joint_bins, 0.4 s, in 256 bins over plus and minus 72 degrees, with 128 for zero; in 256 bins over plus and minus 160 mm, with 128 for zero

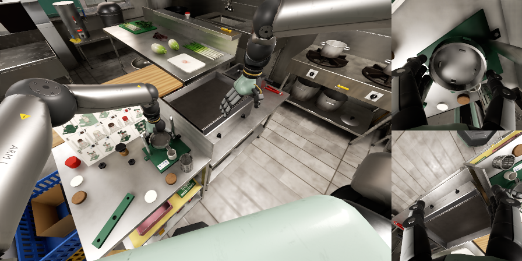R joints -42 138 42 107 -69 29 56, 514 -302 332, 0 0 -100, 0 100 0, 126, tips 0 -75 145, 23 74 147, 0 74 147, -23 74 147. L joints 96 3 -128 64 -58 21 -121, 619 62 96, -1 1 -100, -12 -99 -1, 120, tips 0 70 145, 23 -65 147, 0 -68 147, -23 -64 147. Torso joints 856. Base. Camera 131 -20 726, 61 -15 -78, -24 -97 0

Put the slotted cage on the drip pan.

128 128 128 128 128 128 128 255 128 128 128 128 128 128 128 128 128 128 128 128 137 129 131 135 123 131 128 197 128 115 128 128 138 128 128 138 128 128 137 128 128 128 128 128
